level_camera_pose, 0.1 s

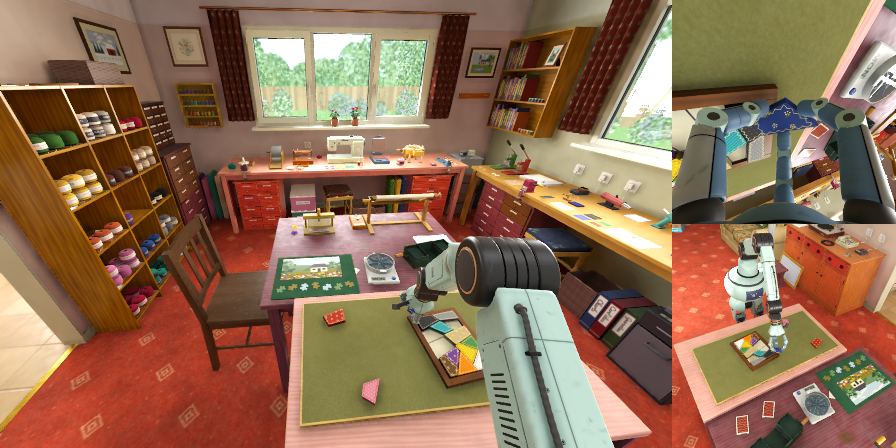R 282 712 627, 5 91 42, 19 -42 89, 38, tips 0 -27 146, 22 13 146, -25 14 146. Base. Head -6 30. Camera 794, 0 50 87, 100 0 0
R570678407505591542519458589038t500500500i500500500m500500500 B500500500 E500500

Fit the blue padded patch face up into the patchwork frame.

R576678406506591541503458591023t500503499i497499499m504498499
